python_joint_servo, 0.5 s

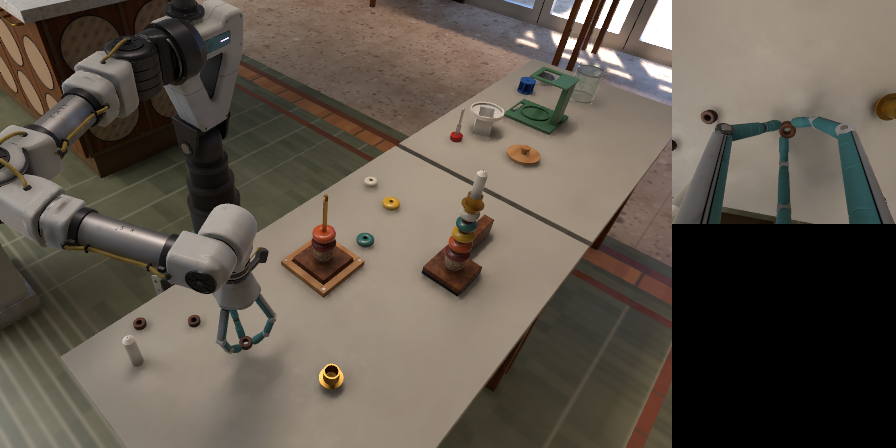R joints 92 76 -94 96 -92 82 -135, 502 -419 49, 0 0 -100, 91 -42 0, 19, tips 0 -11 199, 16 10 199, -16 9 200. Torso joints 260. Base. Camera 912 -789 864, -37 63 -68, 84 54 5
arm.servo_j([1.608, 1.322, -1.637, 1.671, -1.609, 1.426, -2.353])
arm.gripper.move(0.019)
arm.move_thumb(0.000, -0.011, 0.199)
arm.move_index(0.016, 0.010, 0.199)
arm.move_middle(-0.016, 0.009, 0.200)
torso.move(0.260)
base.move(0.000, 0.000, 0.000)

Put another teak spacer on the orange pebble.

arm.servo_j([1.742, 1.170, -1.597, 1.819, -1.553, 1.589, -2.092])
arm.gripper.move(0.004)
arm.move_thumb(0.000, -0.002, 0.196)
arm.move_index(0.003, 0.004, 0.195)
arm.move_middle(0.000, 0.001, 0.194)
